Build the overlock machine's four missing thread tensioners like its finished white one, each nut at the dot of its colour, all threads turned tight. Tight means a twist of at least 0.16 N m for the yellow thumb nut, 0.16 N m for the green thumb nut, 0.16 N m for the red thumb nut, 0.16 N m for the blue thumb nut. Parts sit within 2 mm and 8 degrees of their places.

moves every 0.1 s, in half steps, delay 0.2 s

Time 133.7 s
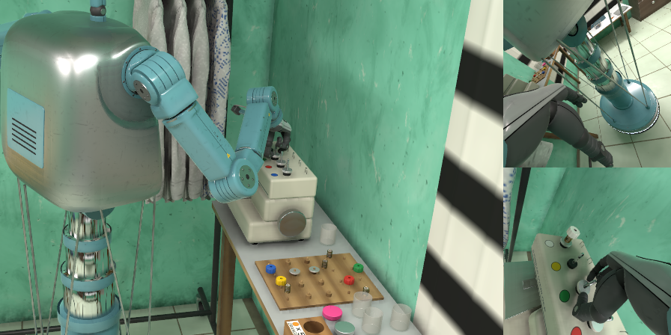C523 R532700723500600500563500578016t517525607i517567608m507545563e502683640 L387735742494600506438491578096t515512623i521394624m504394625e321644772

R500474500i500500499m500501505
R501448496
R508434475
R515438448500496500500
R523460420500492500500
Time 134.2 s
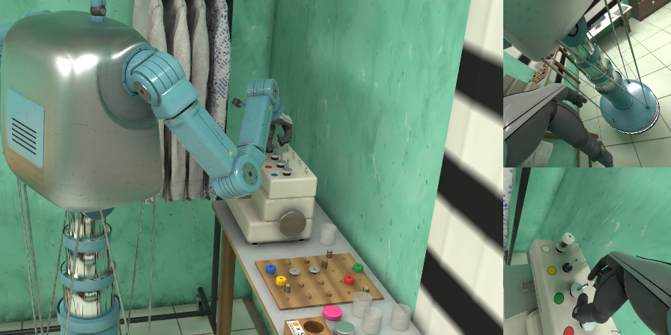C523 R532695723500600501563499578019t516523607i517570608m507544573e504682642 L387735742494600506438491578096t515512623i521394624m504394625e321644772

R527484403499490502500
R531496395499488502500
R531498395500486500500
R531498395500488500500
R529502397498488499500e477484410
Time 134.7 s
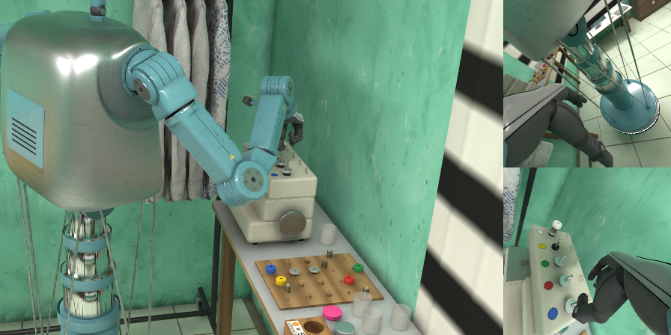C523 R538686702500600501557500582019t516523607i517570607m507544574e508678625 L387735742494600506438491578096t515512623i521394624m504394625e321644772

R527518400497488500500e463490419
R523540404499488502500e451496428
R518562416500488500500e444504440
R512580429498488499500e442510454
R506590443498488499500e445514469
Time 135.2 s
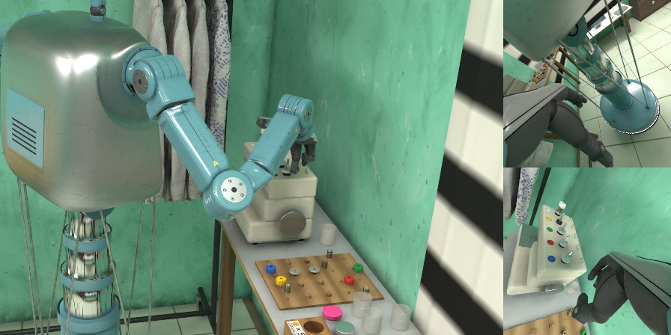C523 R545691674500600501547499588019t516523607i517570607m507544574e500675602 L387735742494600506438491578096t515512623i521394624m504394625e321644772

R503596450499488502500e450514479
R500600453500488500500
R500600453498486499500
R499600455498486499500
R500598456500488500500
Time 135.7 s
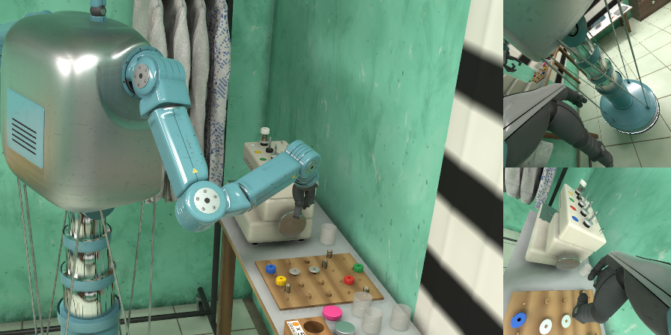C523 R547716659500600501536499593019t516523607i517570607m507544574e486678593 L387735742494600506438491578096t515512623i521394624m504394625e321644772

R501588459500490500500
R501576464498490499500
R500560472498492499500
R500544479498494499500
R500528487
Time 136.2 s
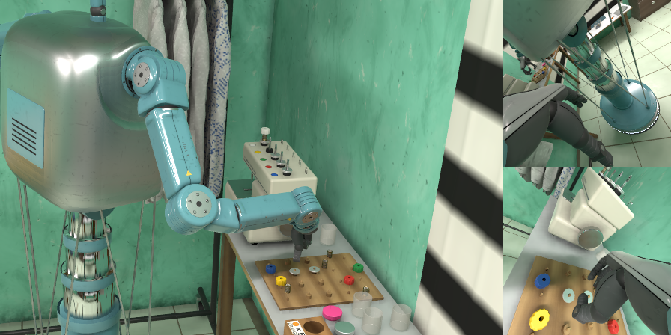C523 R547739648500600500526500596019t516523607i517570607m507544574e481680593 L387735742494600506438491578096t515512623i521394624m504394625e321644772

R501518493
R501508496
hold
R500500500
hold
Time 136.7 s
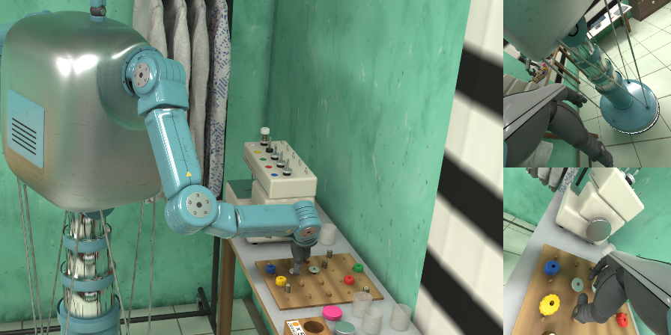C523 R547744646500600500525500597019t516523607i517570607m507544574e481681594 L387735742494600506438491578096t515512623i521394624m504394625e321644772

hold
R492506509
R487512515
R490518512
R498520506
R499518502
R500512500
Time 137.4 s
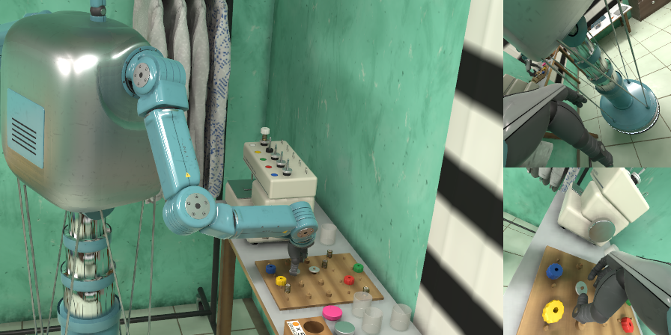C523 R545747648500600500525500597019t516523607i517570607m507544574e480682595 L387735742494600506438491578096t515512623i521394624m504394625e321644772

R500506500
hold
hold
hold
Rt501505500i501495500
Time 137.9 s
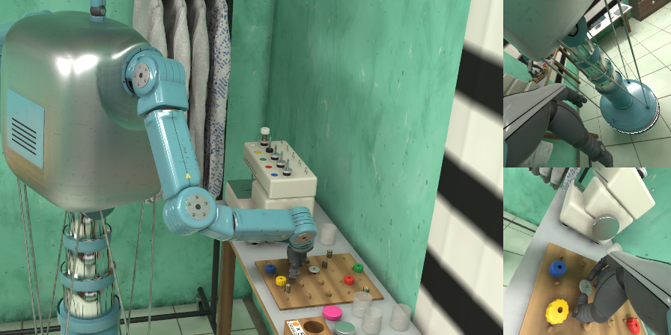C523 R545749648500600500525500597019t516523607i517570607m507544574e480683596 L387735742494600506438491578096t515512623i521394624m504394625e321644772

hold
hold
Ri500495500
Rt500501500
Rt500498499i500499499
Rt500501498i501497498m500500498
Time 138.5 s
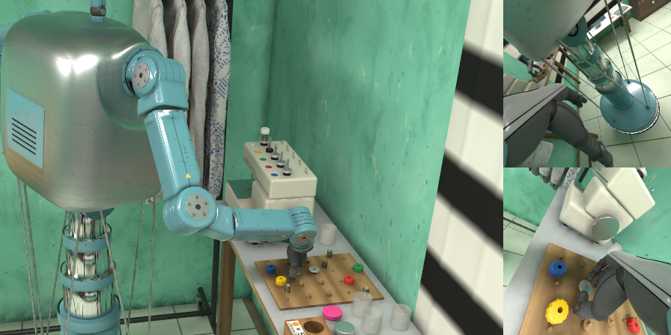C523 R545749648500600500525500597012t517528607i517565608m507544574e480683596 L387735742494600506438491578096t515512623i521394624m504394625e321644772

Rt500502498m500500497
Rt500505499i501495499m500500497
Ri500494498m500500497
R500488500m500500497
R500470500t500505498i501493497m500500497
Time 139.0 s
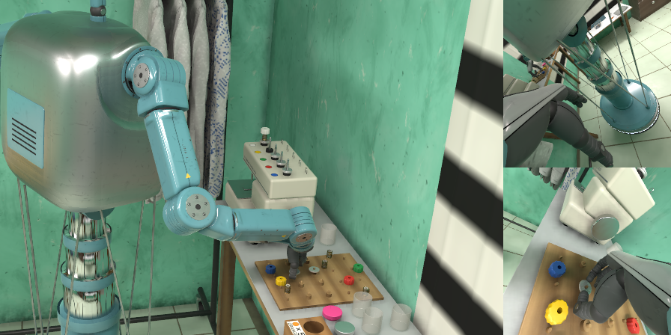C523 R545749648500600500525500597012t517528606i518564608m507544571e480683596 L387735742494600506438491578096t515512623i521394624m504394625e321644772

R510448506500502500500m500500497
R531436516500504500500e523490501
R536422528502508501500m500500497
R520412538502510501500
R502404544500512500500m500500497
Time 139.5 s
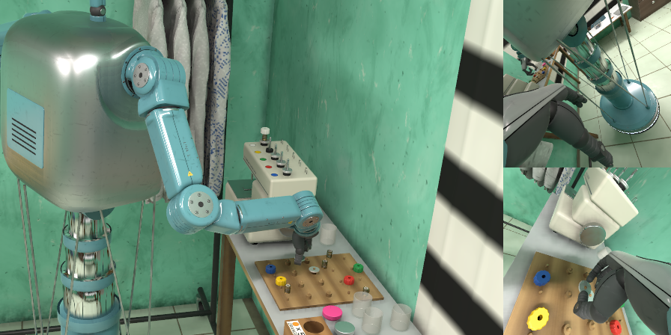C523 R549738650500600500527500596012t517528607i518564608m507544567e482681594 L387735742494600506438491578096t515512623i521394624m504394625e321644772

R493400546500512500500
R491400548500512500500
R488402548500512500500
R487404549500512500500e536494517
R487406552502510501500e543492526
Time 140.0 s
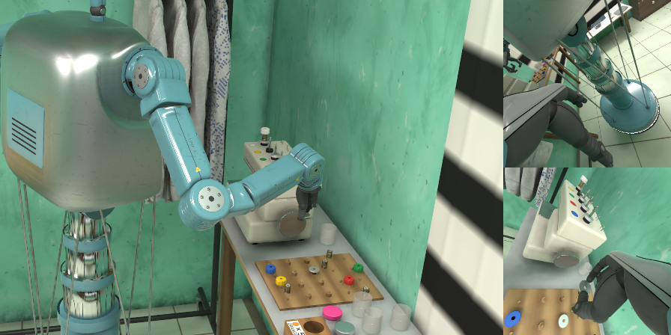C523 R549715661500600500536500593012t517528607i518564608m507544563e488677594 L387735742494600506438491578096t515512623i521394624m504394625e321644772

R485412561502510501500e550490534
R482424571502512501500
R476444584500512500500
R474464596500512500500
R471482603502512501500
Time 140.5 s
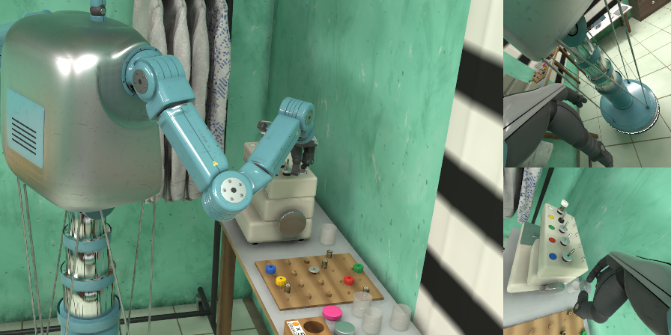C523 R545690678500600500547500588012t517528607i518564608m507544563e499675601 L387735742494600506438491578096t515512623i521394624m504394625e321644772

R469494605502512501500
R469498605500512500500
R468500606500512500500e505518606
R468500606502510501500
R468500606502510501500
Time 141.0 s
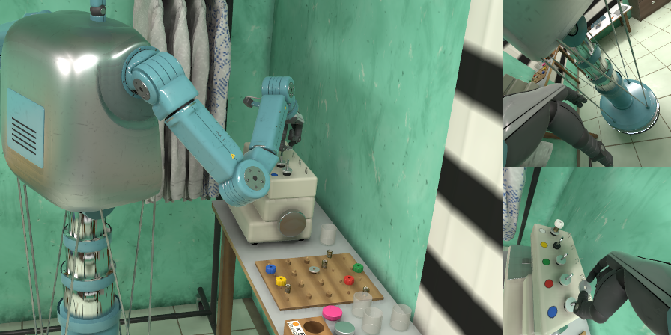C523 R537686705500600499556500583012t517528607i518564608m507544563e509677624 L387735742494600506438491578096t515512623i521394624m504394625e321644772

R472502599501510498500
R473504587501508498500
R478508570
R485514552
R491518532
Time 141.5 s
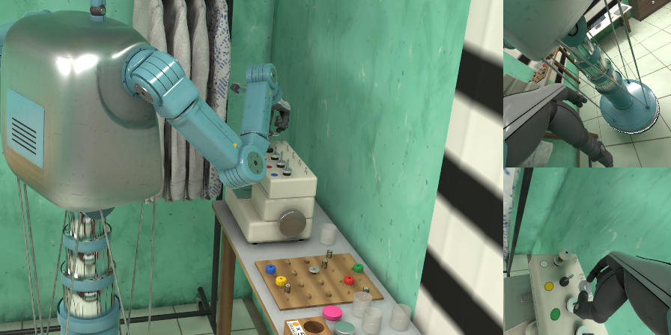C523 R529687731500600500563500578012t517528607i518564608m507544563e507678650 L387735742494600506438491578096t515512623i521394624m504394625e321644772

R496516515
R497512503
R500508500
hold
hold
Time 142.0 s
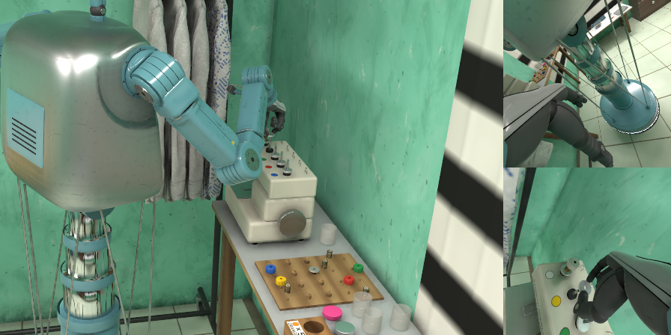C523 R527690736500600500563500578012t517528607i518564608m507544563e505679655 L387735742494600506438491578096t515512623i521394624m504394625e321644772

hold
R500500500
R502502501
R502506501
R500510500
R500510500
R500508500500502500500
hold
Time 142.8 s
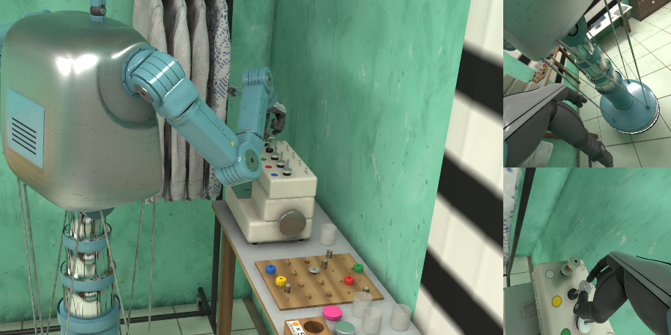C523 R528692737500600500563500578012t517528607i518564608m507544563e504679654 L387735742494600506438491578096t515512623i521394624m504394625e321644772

hold
hold
R500514500
R500528500
R500534500
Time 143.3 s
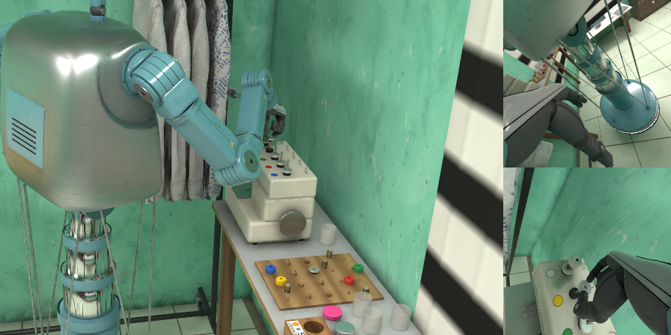C523 R528693737500600500563500577012t517528607i518564608m507544563e504679654 L387735742494600506438491578096t515512623i521394624m504394625e321644772

R500532500
R500524500t500506497i501494498m500501499
R500514500
hold
hold
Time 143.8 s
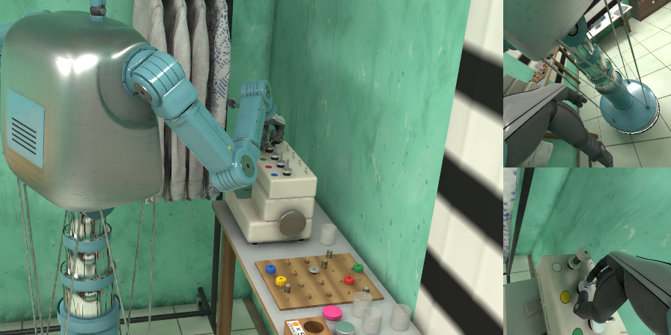C523 R528700737500600500563500577012t517528607i518564608m507545563e502682652 L387735742494600506438491578096t515512623i521394624m504394625e321644772

hold
Rt500503499i501497499
Rt500499500i500499500
Ri500501500
Rt500498500i500502500
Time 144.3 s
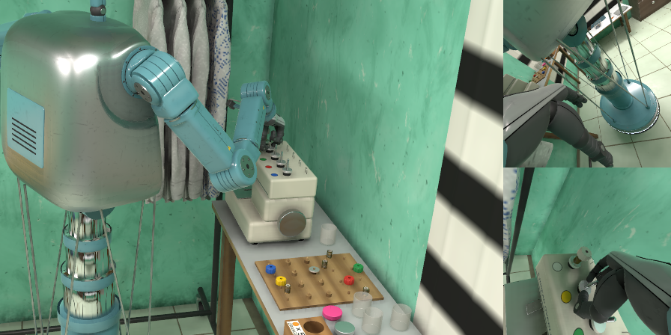C523 R528701737500600500563500577012t517528607i518565608m507545563e502682652 L387735742494600506438491578096t515512623i521394624m504394625e321644772

Rt500497500i500503500
Rt499496500i499506500m500499505
Rm500499506
Rm500500506
Ri500501499m499500506
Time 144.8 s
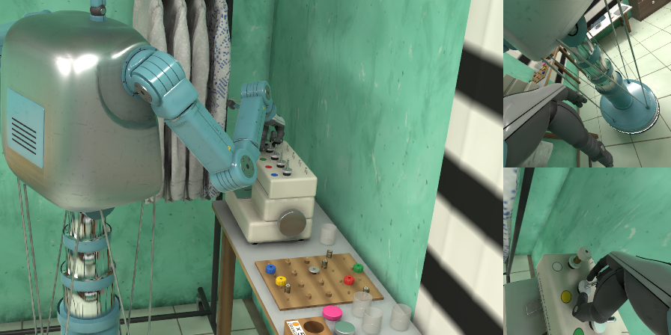C523 R528701737500600500563500577018t517524607i517569608m507544565e502682652 L387735742494600506438491578096t515512623i521394624m504394625e321644772

Rm499500505
R500486500m500499504
R500460500
R504438485500498500500m500500501
R511428462m500500501
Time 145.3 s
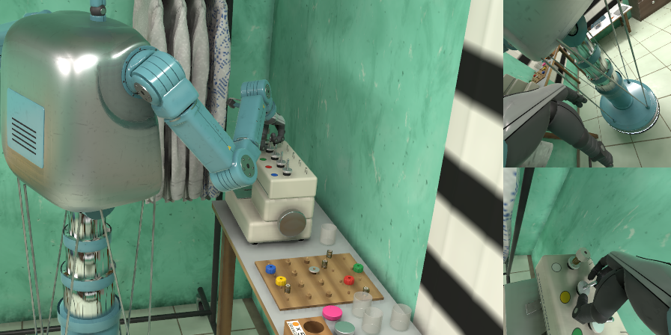C523 R528699737500600500563500577020t516523607i517571607m506544573e502682652 L387735742494600506438491578096t515512623i521394624m504394625e321644772

R520442433500496500500
R525470411500492500500
R529492397499488502500
R532498391499488502500
R532498391500488500500
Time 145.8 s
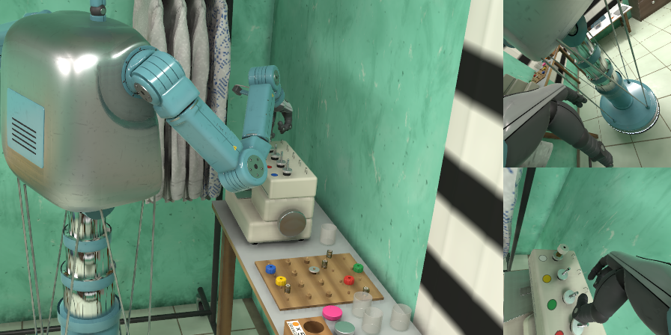C523 R532686722500600501560499580019t516523607i517571607m506543574e507679645 L387735742494600506438491578096t515512623i521394624m504394625e321644772

R532496394498488499500
R532496394497488500500
R530498392499490502500
R531508395500490500500
R533522399500488500500e463490419
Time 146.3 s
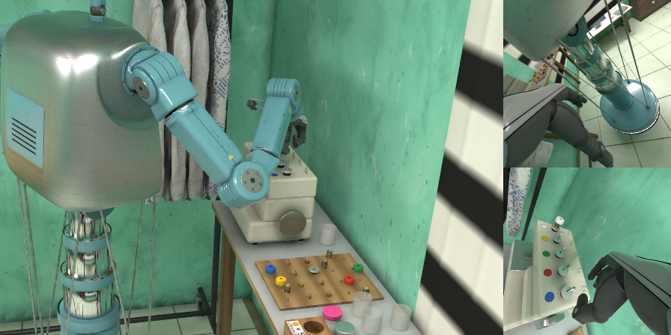C523 R541685693500600500551500586019t516523607i517571607m506543574e508676618 L387735742494600506438491578096t515512623i521394624m504394625e321644772

R533544408499488502500e453500437
R532568422499490502500
R527586437498490499500
R524598450498488499500
R523602457498488499500
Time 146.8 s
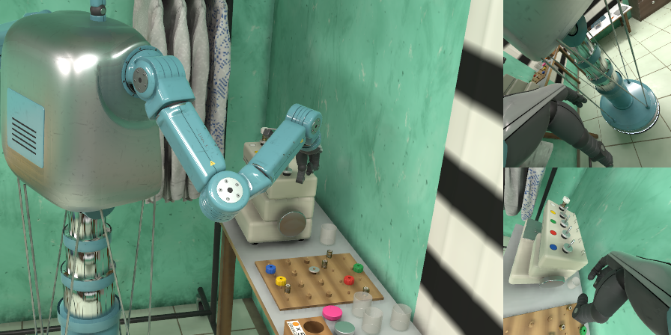C523 R549696669500600501542500591019t516523607i517571607m506543574e498674598 L387735742494600506438491578096t515512623i521394624m504394625e321644772

R524602460498490499500
R521602460500490500500
R521602460500488500500
R521596463498488499500
R520586467498490499500
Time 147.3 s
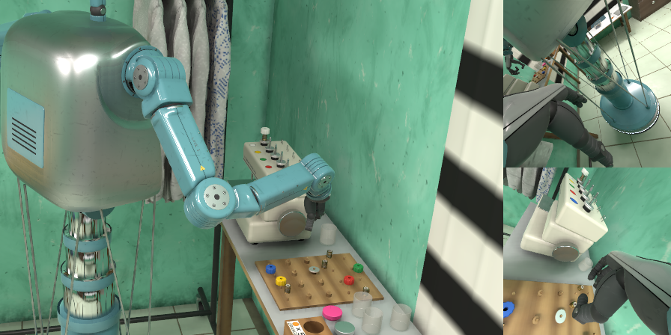C523 R555723658499600501532499595019t516523607i517571607m506543574e490677595 L387735742494600506438491578096t515512623i521394624m504394625e321644772

R516570472498492499500
R511554478
R509536484
R505522491500498500500
R503512497
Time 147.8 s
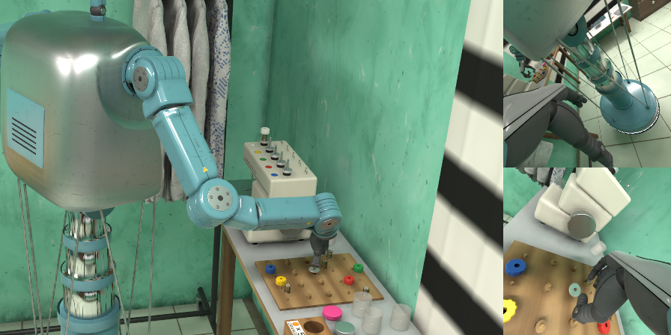C523 R559741651500600500525500597019t516523607i517571607m506543574e492679600 L387735742494600506438491578096t515512623i521394624m504394625e321644772

R501506498
hold
hold
hold
R494506508t501501500i500499500
R488512514t501504499i501497499m500500498
